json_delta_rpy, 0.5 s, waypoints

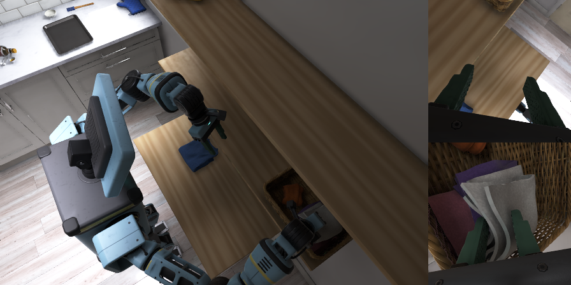R 572 -530 1245, 62 1 -78, 78 0 62, 31. L 418 -145 1391, 22 -44 -87, -90 -44 -1, 64. Base. Camera 158 -553 2236, 26 43 -87, 85 -53 -1

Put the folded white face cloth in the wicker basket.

{"right": {"position": {"x": -14.8, "y": -0.2, "z": 22.8}, "rotation": {"roll": -0.3, "pitch": -1.1, "yaw": 0.0}, "grip": 0.30}, "left": {"position": {"x": -0.1, "y": 0.0, "z": 0.0}}, "base": {"forward": -0.1, "left": -0.1, "turn_left": 0.0}}
